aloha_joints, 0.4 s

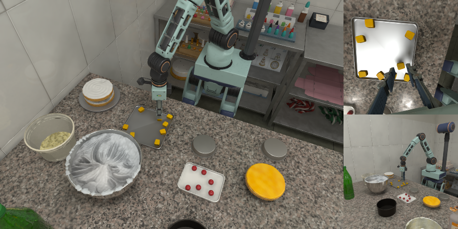R joints 24 25 1 118 -1 38 45, 416 -166 934, -1 0 -100, -92 -38 1, 36. Torso joints 382. Base. Camera 1096 137 1784, -61 -22 -76, -37 93 3
[0.416, 0.428, 0.014, 2.057, -0.017, 0.660, 0.789, 0.26, 0.382, 0.000, 0.000, 0.000]

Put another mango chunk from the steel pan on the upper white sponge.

[0.415, 0.492, 0.012, 2.068, -0.020, 0.586, 0.776, 0.26, 0.382, 0.000, 0.000, 0.000]
